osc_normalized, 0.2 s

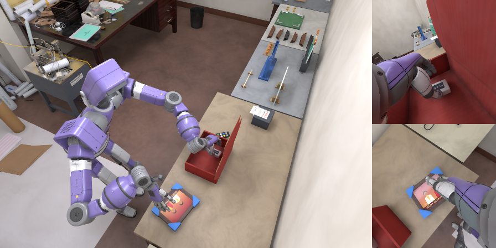R 468 -227 132, 33 67 -66, 17 -73 -66, 41, tips 69 88 86, 34 139 102, 5 149 107, -22 140 103. L 654 120 60, 31 10 -94, -26 -95 -19, 54, tips 15 -12 124, 24 -81 125, 7 -82 125, -10 -40 66. Base. Camera 676 -709 1269, -15 62 -77, 97 25 1

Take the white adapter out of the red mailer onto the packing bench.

[0.000, 0.000, 0.000, 0.000, 0.000, 0.000, 0.16, 0.000, 0.000, 0.000, 0.000, 0.000, 0.000, 0.000, 0.000, 0.000, 0.000, 0.000, 0.000, 0.004, 0.002, -0.140, -0.012, -0.010, 0.002, -0.13, 0.000, 0.000, 0.000, 0.000, 0.000, 0.000, 0.000, 0.000, 0.000, 0.000, 0.000, 0.000, 0.000, 0.000, 0.000]
